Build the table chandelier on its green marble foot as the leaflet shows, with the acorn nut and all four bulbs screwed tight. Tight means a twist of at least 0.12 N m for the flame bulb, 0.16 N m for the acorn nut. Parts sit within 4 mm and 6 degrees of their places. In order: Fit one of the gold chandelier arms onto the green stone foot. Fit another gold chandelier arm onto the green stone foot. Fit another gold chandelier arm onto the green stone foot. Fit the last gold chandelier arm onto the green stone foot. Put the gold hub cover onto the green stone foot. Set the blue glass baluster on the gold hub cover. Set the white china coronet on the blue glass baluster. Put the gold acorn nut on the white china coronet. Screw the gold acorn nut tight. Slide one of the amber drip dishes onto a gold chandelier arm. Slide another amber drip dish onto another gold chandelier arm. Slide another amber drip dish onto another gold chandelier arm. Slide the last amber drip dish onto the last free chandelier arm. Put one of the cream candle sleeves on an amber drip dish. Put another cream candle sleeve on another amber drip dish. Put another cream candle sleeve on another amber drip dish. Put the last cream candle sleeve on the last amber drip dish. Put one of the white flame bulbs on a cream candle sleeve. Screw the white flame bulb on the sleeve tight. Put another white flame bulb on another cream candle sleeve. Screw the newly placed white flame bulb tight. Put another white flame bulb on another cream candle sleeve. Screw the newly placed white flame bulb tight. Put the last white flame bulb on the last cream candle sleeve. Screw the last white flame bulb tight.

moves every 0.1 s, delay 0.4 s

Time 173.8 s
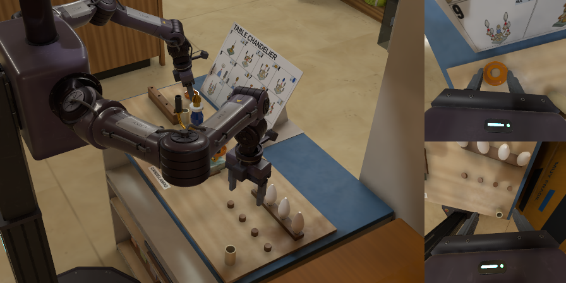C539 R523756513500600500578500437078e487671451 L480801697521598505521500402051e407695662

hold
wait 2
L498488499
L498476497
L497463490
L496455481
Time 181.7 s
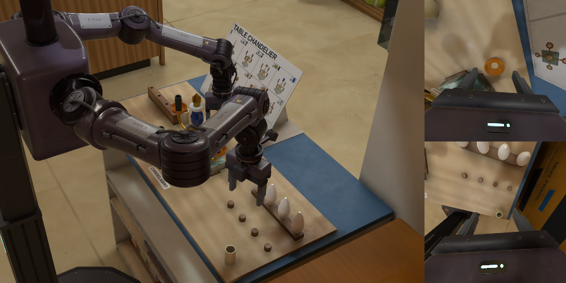C539 R523756513500600500578500437078e487671451 L508793630500598479600500502078e438694632

L497505498
hold
hold
hold
hold
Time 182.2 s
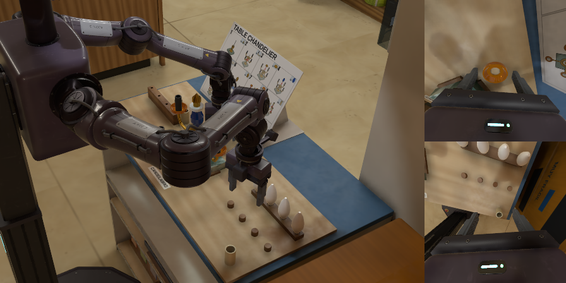C539 R523756513500600500578500437078e487671451 L508801628501598479600500502078e439700627

L496499499
L495498499
hold
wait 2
L497499499500500500460
L497499499500500500460
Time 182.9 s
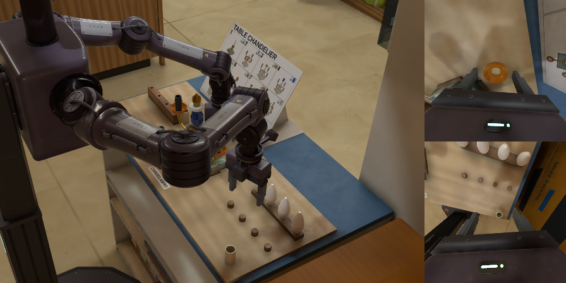C539 R523756513500600500578500437078e487671451 L507801628501598479600500502078e439700627

L496499500500500500460
L496499500500500500460
L497498500500500500460
L497498500500500500490
L496499500500500500490
L496499500500500499490
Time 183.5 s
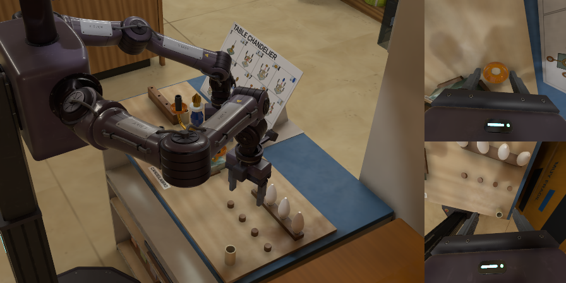C539 R523756513500600500578500437078e487671451 L507801628500598479600500502058e439700627

hold
L497498500500500500500
hold
L497499499
hold
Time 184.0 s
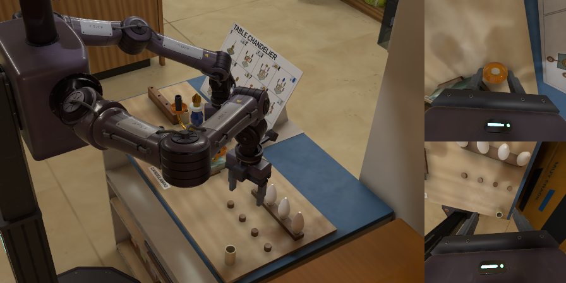C539 R523756513500600500578500437078e487671451 L507801628501598479600500502053e439700628

hold
L497499500500500500510
L497499500500500500509
hold
hold
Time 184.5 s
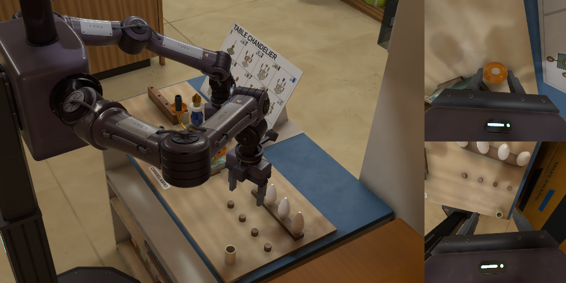C539 R523756513500600500578500437078e487671451 L507801628500598479600500502053e439700627

L496498499500501500500
L496499500500506500500
L496499500500511500500
L497498499500512499500
L497498499500511499500
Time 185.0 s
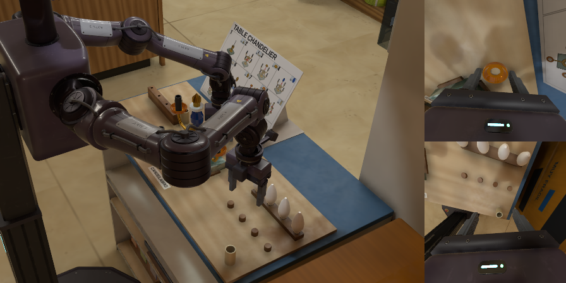C539 R523756513500600500578500437078e487671451 L507801628500598479600500502062e439700627

hold
L496499500500502500500
hold
hold
L496499499500500500460
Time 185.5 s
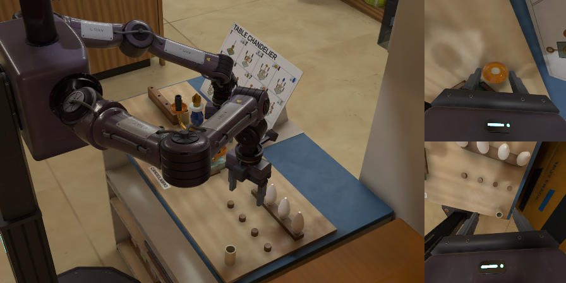C539 R523756513500600500578500437078e487671451 L507801628497598480599500485062e441701623

L496499499500500500460
L497498500500500500460
L497498500500500500460
L496499499500500500490
L496499500500499500490
L496498500500499500490
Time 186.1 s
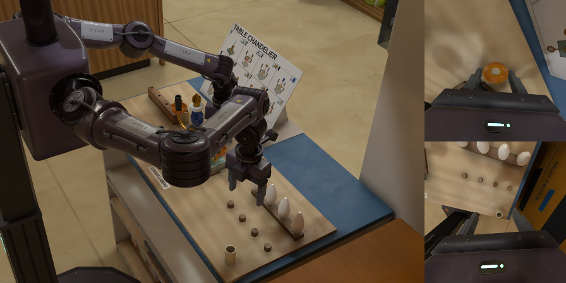C539 R523756513500600500578500437078e487671451 L507801628496598480598500483053e441701622

L497498500500500499500
hold
hold
hold
hold
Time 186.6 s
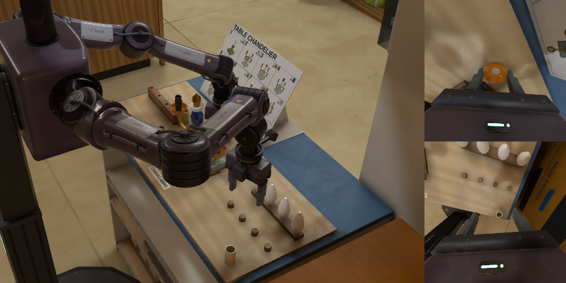C539 R523756513500600500578500437078e487671451 L507801628496598480599500483050e441701622

hold
L496488500
L496477500
L496469501
L495466499
L496464500
L497464500
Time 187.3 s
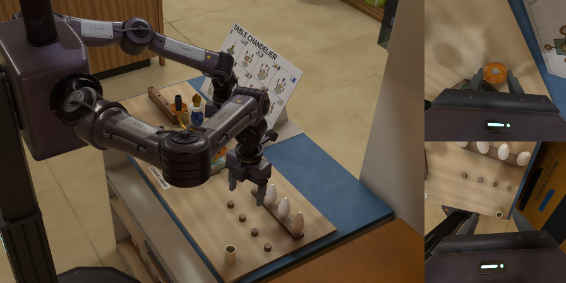C539 R523756513500600500578500437078e487671451 L508798628497598480599499483050e441699624

L497464500
L497464499
L497462500
L498458499
L498450499e500467493
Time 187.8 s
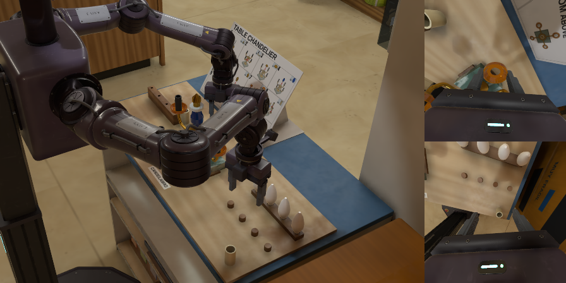C539 R523756513500600500578500437078e487671451 L507779628497598480599499483050e438686634

L499444497e500461489
L500444494500499501500e501465484
L501451490e502471480
L505469487e506484478
L507489484e510498478
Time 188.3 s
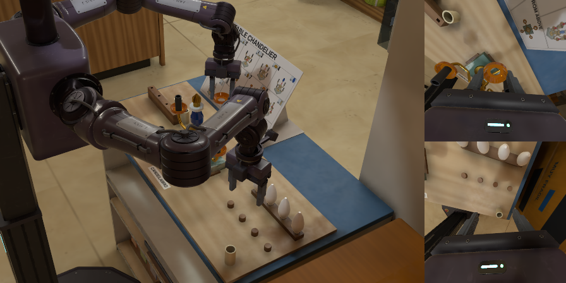C539 R523756513500600500578500437078e487671451 L508755628497598480599500483050e435671637

L508513481499499500500
L508529481
L506531486
L502522492
L499511497
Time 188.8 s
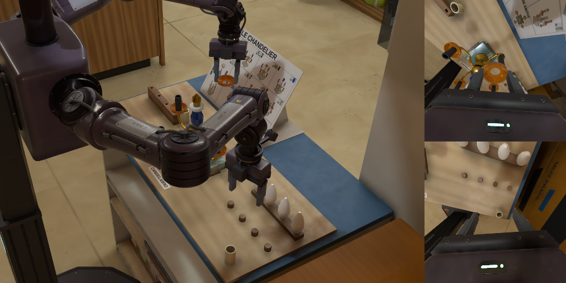C539 R523756513500600500578500437078e487671451 L511738621496598480599500484050e436658628

L497503499
hold
hold
hold
hold
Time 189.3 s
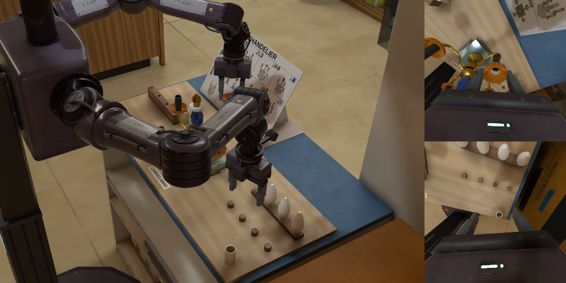C539 R523756513500600500578500437078e487671451 L514750615497598479599500485050e440666625

L498500501
hold
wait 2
L497503500501500500500
L497506501501500499500
L498507501
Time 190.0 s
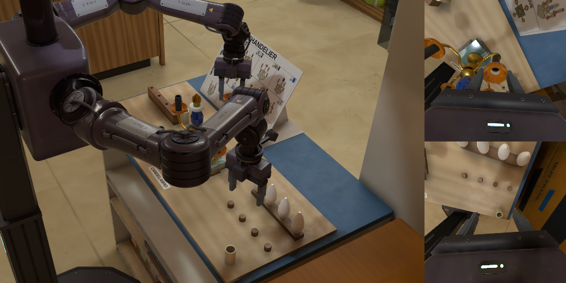C539 R523756513500600500578500437078e487671451 L515750615497598479599500485050e440667625

L498508500
L498514500
L497520501
L497524501
L498525501
L498519501
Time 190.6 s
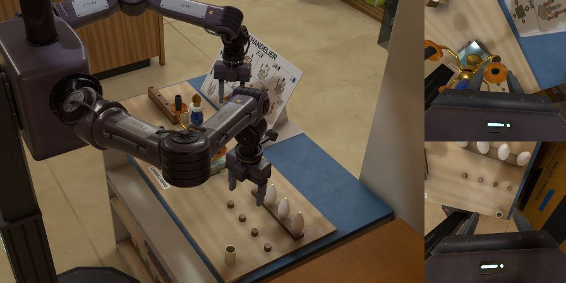C539 R523756513500600500578500437078e487671451 L515754615497598480599500485050e440668626

L497511501
L497504501
hold
hold
L498500501501500500527
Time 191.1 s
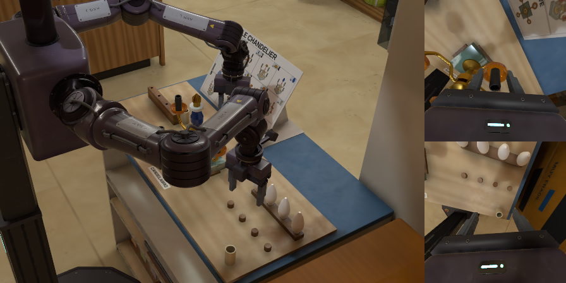C539 R523756513500600500578500437078e487671451 L515766615497598479599500485050e442676625

hold
L498500501500500500500
hold
hold
hold
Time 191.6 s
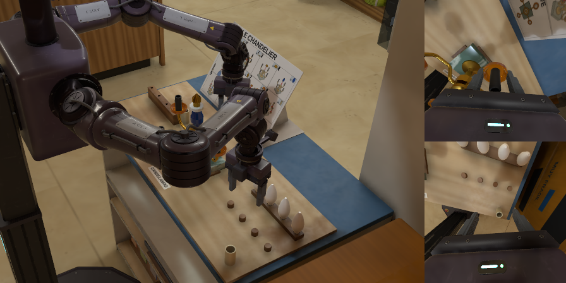C539 R523756513500600500578500437078e487671451 L515767615497598480599500485050e442676625

hold
hold
hold
hold
R495508495500500500474 L497488502
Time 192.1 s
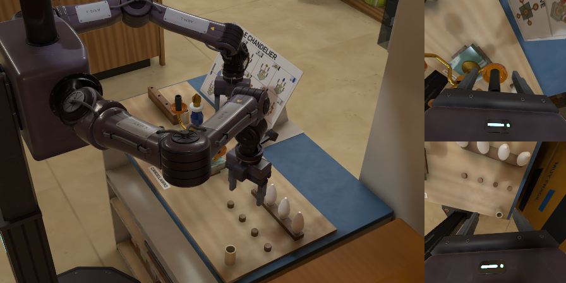C539 R523756513500600500578500437078e487671451 L515767616497598480599500485077e442677624

R491518489 L496476505
R486529481 L490467511
R484538476 L481465516501500500500
R483542475 L467469525
R484540477 L455476531502500500500
R488532483e492513493 L448482534503500500500e458478543
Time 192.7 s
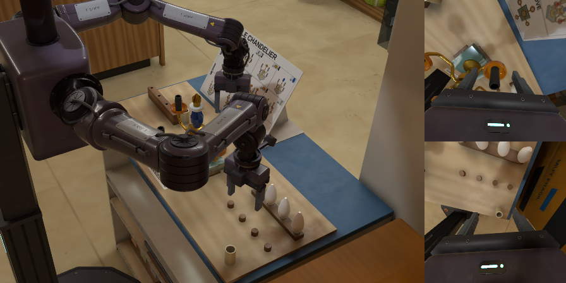C539 R522759512500600500578500437078e485673449 L515764616497598480599500485077e441673626

R493521490 L446487533503500500500e456482538
R496510495 L445491533504500500500e454488534
R499502499 L445494533504500500500e453492529
L445497533504500500500e452495525
L445498533505500500500
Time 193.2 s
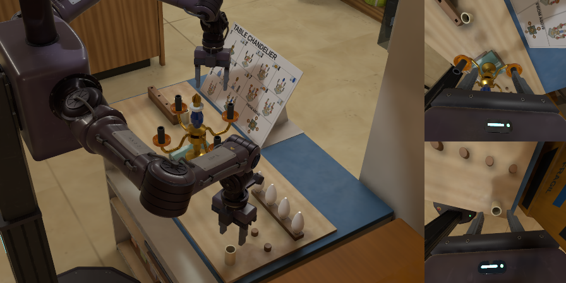C539 R515782498500600500578500437052e478682442 L496747630498599484599499485077e423659647

L445501533505500500500
L444504532504500500500
L445506531504500500500
L446509531503500500500e450513507
L449515529502500500500
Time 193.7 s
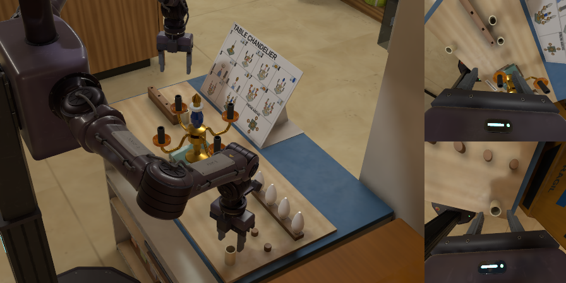C539 R514785497500600500578500437052e477683441 L466744648499600492599499485077e394655663

L455519525502500500500
L469521517
L484519508
L494511503
L499502500501500500500
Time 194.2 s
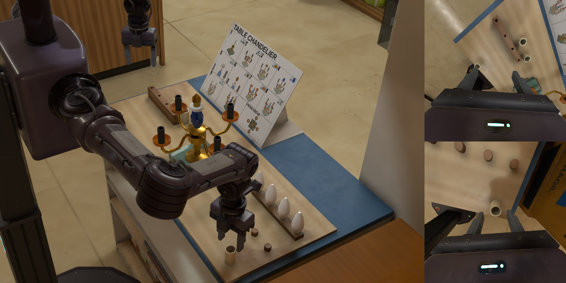C539 R514784497500600500578500437052e478683441 L436749665501600498599499485077e364663668

L499499499
hold
hold
hold
L500500500
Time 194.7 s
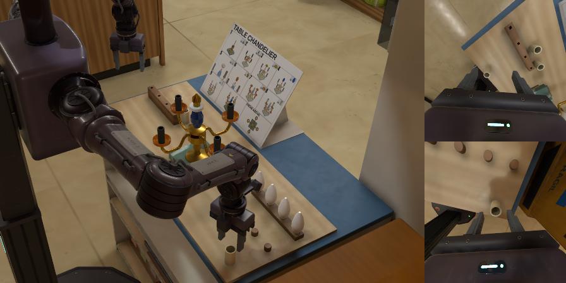C539 R514784497500600500578500437052e478683441 L428756670500600500599500485077e356669669

L501500499
hold
hold
L499499500
hold
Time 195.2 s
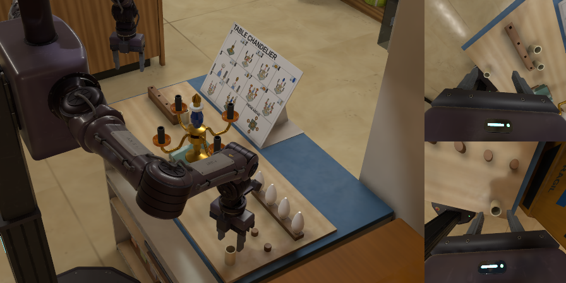C539 R514784497500600500578500437052e478683441 L427756670500600500599500485077e356669668

R499504499
R499514498
R499520498
R500520499e508505507
R500518500e507506507 Le503497500
R499515500
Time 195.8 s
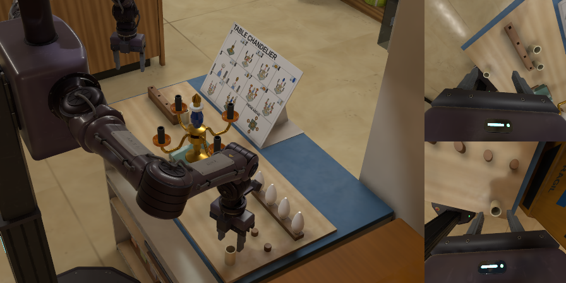C539 R514785497500600500578500437052e478683442 L428756670500600500599500485077e357669669

R498510499
hold
hold
hold
hold
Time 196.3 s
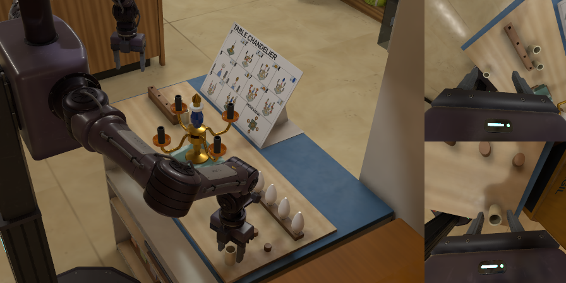C539 R514796497500600500578500437052e481685445 L428756670500600500599500485077e357668668

R499499500500500500460
R499499500500500500460
R499499500500500500460
R499500500500500500460
R499500500500500500470
hold
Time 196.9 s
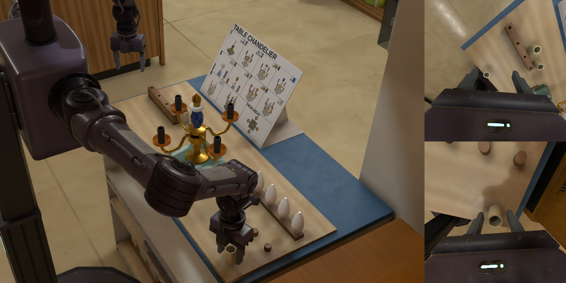C539 R514797497500600500578500437051e481685445 L428756670500600500599500485077e357668668

R499498500
R499489501
R499477504
R497465515
R496458527
R495457537
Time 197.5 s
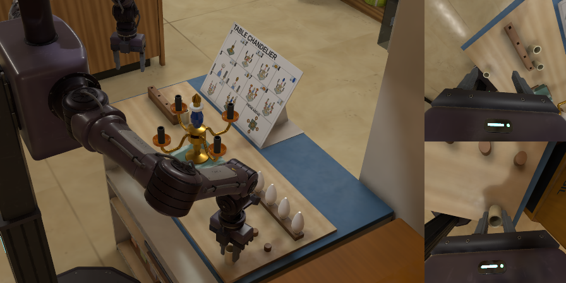C539 R514796497500600500578500437028e481685445 L428756670500600500599500485077e357668668

R495459543
R494461545e526486530
R493463547e527479534
R493466548e526471541
R493468549e522462544
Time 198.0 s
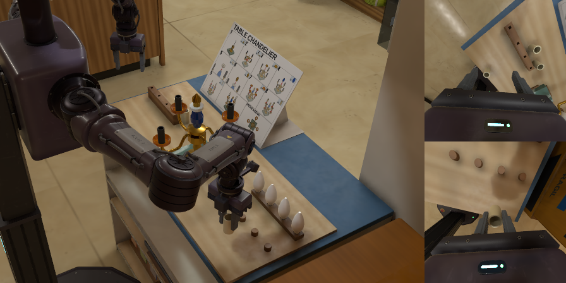C539 R512776510500600500578500437028e483682446 L428756670500600500599500485077e357668668

R493469550e517459549
R494470551e513467550
R493473552e508471551
R493477552e503472553
R494482550
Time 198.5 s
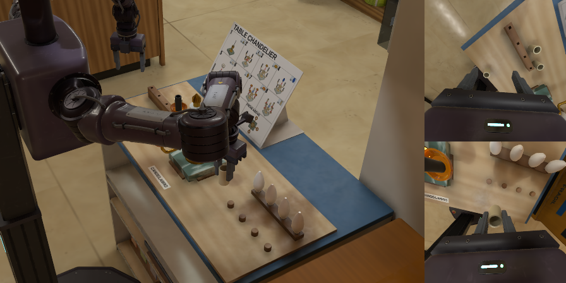C539 R509756538500600500578500437028e496669466 L428756670500600500599500485077e357668668

R494490545
R495501530
R498508515
R500507504
hold
